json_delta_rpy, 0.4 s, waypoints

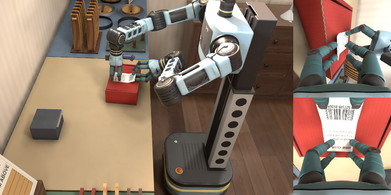R 535 15 916, 1 0 -100, 5 100 0, 34, tips 19 -25 131, 19 25 131, -19 25 131, -19 -25 131. L 433 18 932, 88 -5 -47, 47 -3 88, 21, tips 19 18 131, 19 -18 131, -19 -19 131, -19 19 131. Base. Camera 444 1194 1803, -5 -75 -66, -100 1 5

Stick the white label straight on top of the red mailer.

{"right": {"position": {"x": -15.0, "y": 0.2, "z": 10.0}, "rotation": {"roll": -0.3, "pitch": 0.3, "yaw": -0.2}, "thumb": {"thumb_x": 0.0, "thumb_y": 0.2, "thumb_z": 0.1}, "index": {"index_x": 0.0, "index_y": 0.1, "index_z": -0.1}, "middle": {"middle_x": 0.0, "middle_y": 2.8, "middle_z": 1.0}, "ring": {"ring_x": 0.0, "ring_y": -1.8, "ring_z": 1.3}}, "left": {"position": {"x": -19.0, "y": 70.3, "z": 10.0}, "rotation": {"roll": 4.6, "pitch": 15.6, "yaw": -0.3}, "grip": 0.65, "thumb": {"thumb_x": 0.0, "thumb_y": 26.9, "thumb_z": 0.0}, "index": {"index_x": 0.0, "index_y": -27.4, "index_z": 0.1}, "middle": {"middle_x": 0.0, "middle_y": -27.3, "middle_z": 0.1}, "ring": {"ring_x": 0.0, "ring_y": 27.3, "ring_z": 0.1}}, "base": {"forward": 0.1, "left": 0.2, "turn_left": 0.0}}
